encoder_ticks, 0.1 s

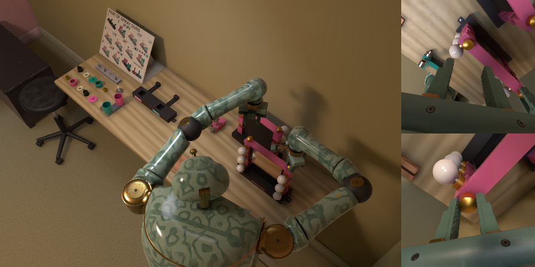R joints 113 45 -113 103 128 -92 143, 474 -228 264, 0 0 -100, 87 48 0, 24. L joints 101 -9 -69 42 129 -136 -72, 559 -26 378, 0 -1 -100, 12 -99 1, 41. Torso joints 369. Base. Camera -410 -199 1641, 54 23 -81, 34 -94 -3
3337,2557,762,3221,3502,998,3678,24,3194,1951,1266,2527,3521,496,1228,41,369,0,0,2048

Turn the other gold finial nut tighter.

3371,2549,718,3225,3510,1031,3899,39,3194,1952,1265,2531,3522,496,1230,41,369,0,0,2048
